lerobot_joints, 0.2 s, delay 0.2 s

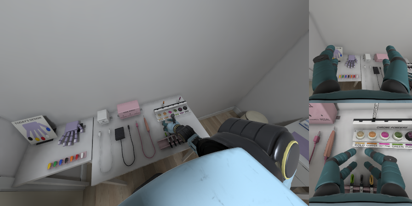R joints -40 12 6 120 5 -34 105, 375 -315 874, 72 -7 -69, -15 -99 -6, 18, tips 19 -17 131, 19 17 131, -19 16 131, -19 -16 131. L joints 8 41 40 142 71 -88 104, 436 317 1331, 88 -31 -37, -27 -95 14, 112, tips 19 66 131, 19 -66 131, -19 -66 131, -19 66 131. Torso joints 839. Base. Head -33 50. Camera 116 -41 1535, 54 -35 -76, -54 -84 0
{"right_j1.pos": -40.1, "right_j2.pos": 11.9, "right_j3.pos": 6.3, "right_j4.pos": 119.7, "right_j5.pos": 5.4, "right_j6.pos": -33.8, "right_j7.pos": 105.4, "right_grip.pos": 16, "right_thumb_x.pos": 18.5, "right_thumb_y.pos": -17.1, "right_thumb_z.pos": 131.3, "right_index_x.pos": 18.6, "right_index_y.pos": 17.0, "right_index_z.pos": 130.8, "right_middle_x.pos": -18.6, "right_middle_y.pos": 16.5, "right_middle_z.pos": 131.3, "right_ring_x.pos": -18.6, "right_ring_y.pos": -16.5, "right_ring_z.pos": 131.2, "left_j1.pos": 8.0, "left_j2.pos": 40.5, "left_j3.pos": 39.9, "left_j4.pos": 142.3, "left_j5.pos": 71.3, "left_j6.pos": -87.9, "left_j7.pos": 103.9, "left_grip.pos": 100, "left_thumb_x.pos": 18.6, "left_thumb_y.pos": 66.1, "left_thumb_z.pos": 131.0, "left_index_x.pos": 18.6, "left_index_y.pos": -66.1, "left_index_z.pos": 131.0, "left_middle_x.pos": -18.6, "left_middle_y.pos": -66.1, "left_middle_z.pos": 131.0, "left_ring_x.pos": -18.6, "left_ring_y.pos": 66.2, "left_ring_z.pos": 131.0, "t1.pos": 838.8, "forward.pos": 0.0, "left.pos": 0.0, "turn_left.pos": 0.0, "pan.pos": -32.6, "tilt.pos": 49.8}

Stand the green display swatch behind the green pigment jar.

{"right_j1.pos": -39.0, "right_j2.pos": 9.1, "right_j3.pos": 1.3, "right_j4.pos": 129.3, "right_j5.pos": 2.3, "right_j6.pos": -70.7, "right_j7.pos": 107.0, "right_grip.pos": 16, "right_thumb_x.pos": 18.5, "right_thumb_y.pos": -17.4, "right_thumb_z.pos": 131.3, "right_index_x.pos": 18.6, "right_index_y.pos": 17.3, "right_index_z.pos": 130.9, "right_middle_x.pos": -18.6, "right_middle_y.pos": 16.6, "right_middle_z.pos": 131.2, "right_ring_x.pos": -18.6, "right_ring_y.pos": -16.6, "right_ring_z.pos": 131.1, "left_j1.pos": 8.0, "left_j2.pos": 40.6, "left_j3.pos": 39.9, "left_j4.pos": 142.3, "left_j5.pos": 71.3, "left_j6.pos": -87.9, "left_j7.pos": 104.0, "left_grip.pos": 100, "left_thumb_x.pos": 18.6, "left_thumb_y.pos": 66.1, "left_thumb_z.pos": 131.0, "left_index_x.pos": 18.6, "left_index_y.pos": -66.2, "left_index_z.pos": 131.0, "left_middle_x.pos": -18.6, "left_middle_y.pos": -66.2, "left_middle_z.pos": 131.0, "left_ring_x.pos": -18.6, "left_ring_y.pos": 66.2, "left_ring_z.pos": 131.0, "t1.pos": 838.7, "forward.pos": 0.0, "left.pos": 0.1, "turn_left.pos": 0.0, "pan.pos": -32.5, "tilt.pos": 49.8}
